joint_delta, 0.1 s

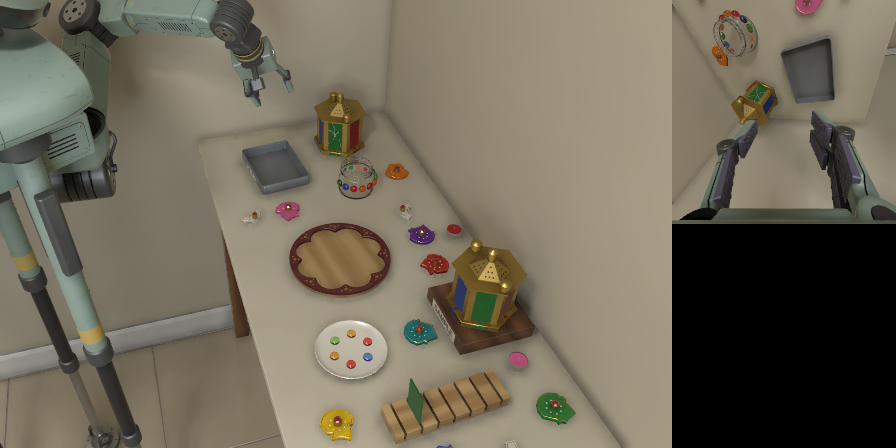R joints -58 112 63 122 87 97 59, 678 -33 1036, 48 14 -87, -72 63 -30, 67. Torso joints 605. Base. Camera -153 -1043 1775, 54 52 -66, 70 -71 2

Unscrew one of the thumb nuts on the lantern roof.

R603531590428545493739491
